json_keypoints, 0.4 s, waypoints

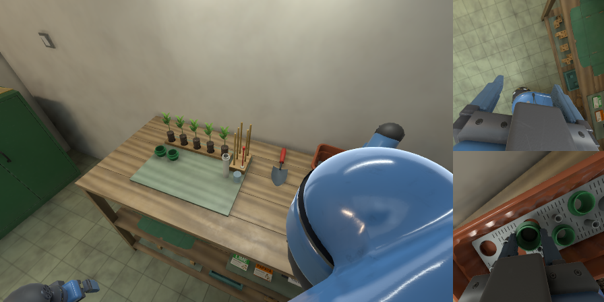R 165 -860 113, 2 -25 -97, -100 -9 0, 45. L 466 219 23, 26 0 -97, 0 -100 0, 94. Base. Camera 94 -52 737, 57 -45 -68, -62 -78 0
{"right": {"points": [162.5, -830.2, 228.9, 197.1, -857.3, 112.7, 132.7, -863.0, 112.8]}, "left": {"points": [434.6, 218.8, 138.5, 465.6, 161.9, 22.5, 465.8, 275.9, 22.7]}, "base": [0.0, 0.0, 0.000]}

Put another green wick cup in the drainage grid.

{"right": {"points": [159.3, -831.3, 221.3, 188.4, -859.8, 105.1, 133.6, -864.4, 105.5]}, "left": {"points": [434.8, 218.9, 138.3, 465.8, 162.0, 22.3, 466.0, 276.0, 22.5]}, "base": [0.0, 0.1, 0.000]}
